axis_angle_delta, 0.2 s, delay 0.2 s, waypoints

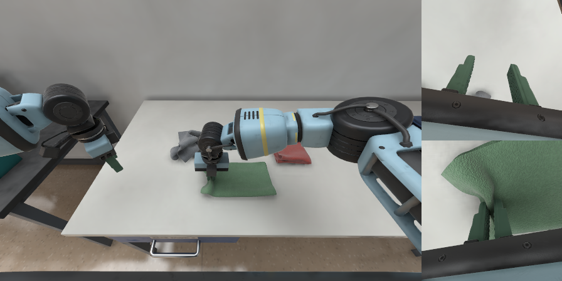R 479 -1 825, 0 1 -100, 1 -100 -1, 9. L 463 304 944, 1 -1 -100, 77 64 0, 50. Base. Head 0 46. Camera 192 0 1319, 70 0 -72, 0 -100 0

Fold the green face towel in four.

right position: 0.0 -1.0 3.0; rotation: -0.51 0.84 -0.20 0.5; gripper: 0.5
left position: 0.0 0.0 0.0; rotation: 0.14 0.79 -0.60 0.4
base: 0.0 0.0 0.0
head: 0.0 0.1
